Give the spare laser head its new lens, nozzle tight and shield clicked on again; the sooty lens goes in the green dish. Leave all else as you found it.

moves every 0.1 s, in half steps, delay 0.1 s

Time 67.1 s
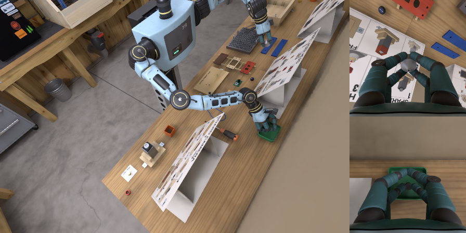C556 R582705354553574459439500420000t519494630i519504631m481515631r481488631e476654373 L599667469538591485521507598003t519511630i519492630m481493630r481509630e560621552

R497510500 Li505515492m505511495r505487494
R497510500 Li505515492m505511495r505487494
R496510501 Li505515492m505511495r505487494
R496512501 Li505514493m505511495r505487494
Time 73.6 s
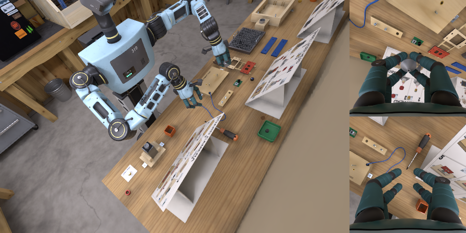C556 R492666376542591495488500401023t519480631i519519631m481520631r481480631e417646336 L536667438538591486520507598003t519511630i519492630m481493630r481509630e499620521

Li505514493m505511495r505486493 B473432502
Li505514493m505511494r505486493 B472432502
Li505514493m505511494r505486493 B473432501
Li505514493m505511495r505486493 B474433502
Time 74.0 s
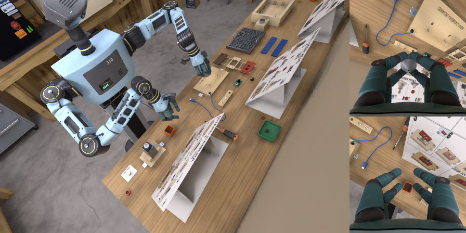C556 R464666362542591495489500401023t519480631i519519631m481520631r481480631e389646321 L507667424538591486519507598003t519511630i519492630m481493630r481509630e470620507

Li505514493m505511495r505486493 B474435502
Li505514493m505511495r505486493 B475438502
Li505514493m505511495r505486493 B476441501
Li505514493m505511495r505486493 B478444501
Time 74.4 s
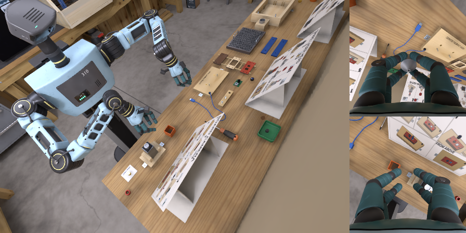C556 R438666348542591496489500401023t519480631i519519631m481520631r481480631e363646307 L481667410538591486519507598003t519511630i519492630m481493630r481509630e443620493

Li505514493m505511495r505486493 B479447501
Li505514493m505511495r505486493 B481451502
Li505514493m505511495r505486493 B482456501
Li505514493m505511495r505486493 B484461501
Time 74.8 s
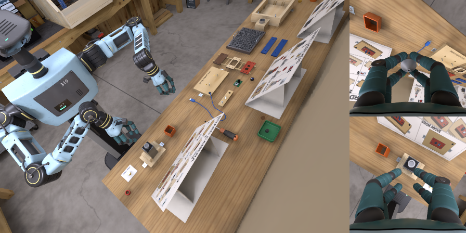C556 R417666337542591496490500401023t519480631i519519631m481520631r481480631e342646295 L460667399538591486518507598003t519511630i519492630m481493630r481509630e421620482

Li505514493m505511495r505486493 B486466501
Li505514493m505511495r505486493 B489472501
Li505514493m505511495r505486493 B491478500
Li505514493m505511495r505486493 B493483500
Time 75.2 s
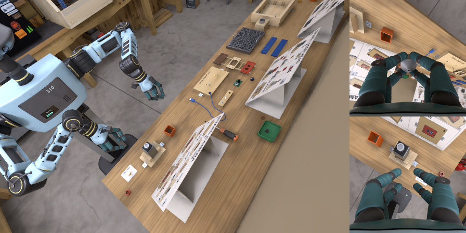C556 R404666330542590496490500401023t519480631i519519631m481520631r481480631e328646288 L447667392538591486518507598003t519511630i519492630m481493630r481509630e407620474

Li505514493m505511495r505486493 B496489501
Li505514493m505511495r505486493
Li505514493m505511495r505486493
Li505514493m505511495r505486493
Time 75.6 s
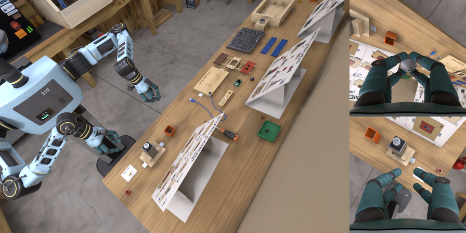C556 R400666328542590496490500401023t519480631i519519631m481520631r481480631e323646285 L443667390538591487518507598003t519511630i519492630m481493630r481509630e402620472

Li505514493m505511495r505486493
Li505514493m505511495r505486493
Li505514493m505511495r505486493
Li505514493m505511495r505486493
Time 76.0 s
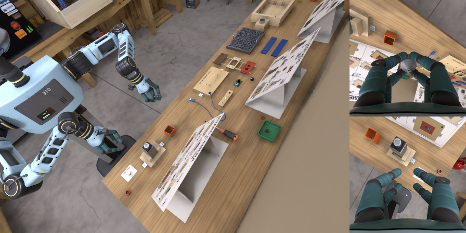C556 R401666328542591496490500401023t519480631i519519631m481520631r481480631e323646285 L444667391538591486518507598003t519511630i519492630m481493630r481509630e402620472

Li505514493m505511495r505486493
Li505514493m505511495r505486493
Li505514493m505511495r505486493
Li505514493m505511495r505486493
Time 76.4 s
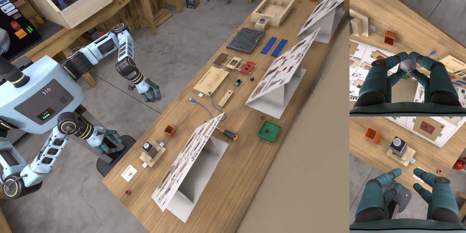C556 R401666328542591496490500401023t519480631i519519631m481520631r481480631e323646285 L444667391538591486518507598003t519511630i519492630m481493630r481509630e402620472

Li505514493m505511495r505486493
Li505514493m505511495r505486493
R497500497t500497500i500504500m500503500r500497500 Li505514493m505511495r505486493
R502514483500502500500 Li505514493m505511495r505486493
R504532463 Li505514493m505511495r505486493
R507556442500504500500 Li505514493m505511495r505486493
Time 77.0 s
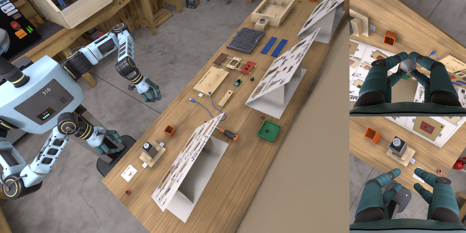C556 R401667327542591496490500401028t519478631i519522631m481522631r481478631e323646285 L444667391538591486518507598003t519511630i519492630m481493630r481509630e402620472

R508576428499506498500 Li505514493m505511495r505486493
R510592427499508498500 Li505514493m505511495r505486493
R509600433499508498500 Li505514493m505511495r505486493
R507606445499508498500e465532495 Li505514493m505511494r505486493
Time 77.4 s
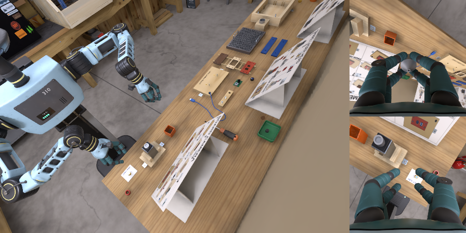C556 R403678317542591494487500401030t519477631i519523631m481523631r481477631e317650282 L444667391538591486518507598003t519511630i519492630m481493630r481509630e402620472

R504606458e472530500 Li505514493m505511494r505486493
R500596472499506498500e478528505 Li505514493m505511495r505486493
R499576486e485524507 Li505514493m505511495r505486493
R498548494 Li505514493m505511495r505486493
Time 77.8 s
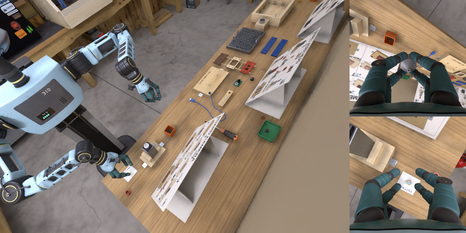C556 R405696309542590492483500401030t519477631i519523631m481523631r481477631e312656282 L444667391538591486518507598003t519511630i519492630m481493630r481509630e402621472

Li505514493m505511495r505486493
Li505514493m505511495r505486493
Li505514493m505511495r505486493
Li505514493m505511495r505486493
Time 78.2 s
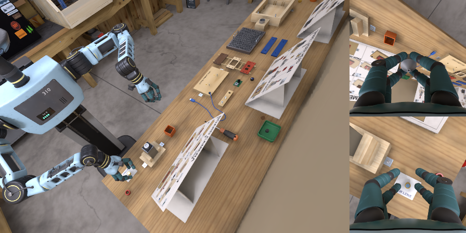C556 R405702308542590492482500402030t519477631i519523631m481523631r481477631e311657283 L444667391538591486518507598003t519511630i519492630m481493630r481509630e402621472

Li505514493m505511495r505486493
R496504501 Li505514493m505511495r505486493
R493518501 Li505514493m505511495r505486493
R491528502 Li505514493m505511495r505486493
R493534501 Li505513493m505511495r505486493
R496528498 Li505513493m505511495r505486493
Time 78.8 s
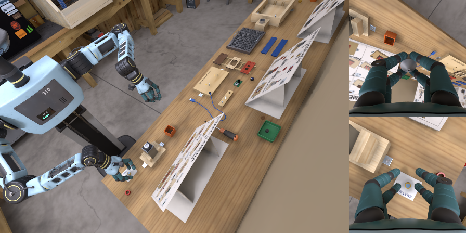C556 R404705308542590492482500402030t519477631i519523631m481523631r481477631e310659283 L444667391538591486518507598003t519511630i519492630m481493630r481509630e402621472

Li505514493m505511495r505486493
Li505514493m505512495r505486493
Li505514493m505512495r505486493
Li505514493m505512494r505486492
